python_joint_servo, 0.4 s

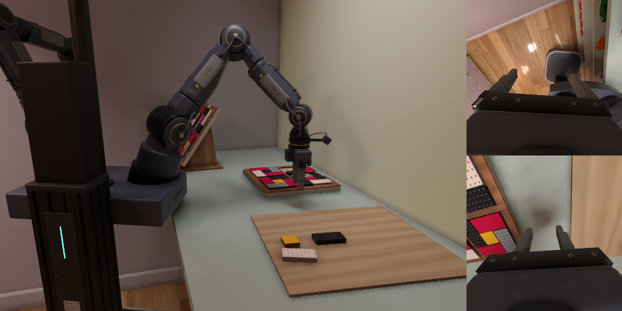R joints 38 27 -53 101 28 44 -24, 143 -608 78, 0 0 -100, -97 -22 0, 48. L joints 1 -4 3 105 -20 80 6, 341 286 314, 0 0 -100, 0 -100 0, 110. Torso joints 522. Base. Camera -914 -536 436, 96 13 -25, 13 -99 -1
right.servo_j([0.657, 0.467, -0.924, 1.761, 0.488, 0.772, -0.414])
right.gripper.move(0.048)
left.servo_j([0.019, -0.076, 0.051, 1.841, -0.350, 1.401, 0.096])
left.gripper.move(0.110)
torso.move(0.522)
base.move(0.000, 0.000, 0.000)

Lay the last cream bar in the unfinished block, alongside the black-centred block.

right.servo_j([0.904, 0.418, -0.911, 1.825, 0.560, 0.757, -0.667])
left.servo_j([0.019, -0.076, 0.051, 1.843, -0.351, 1.399, 0.097])
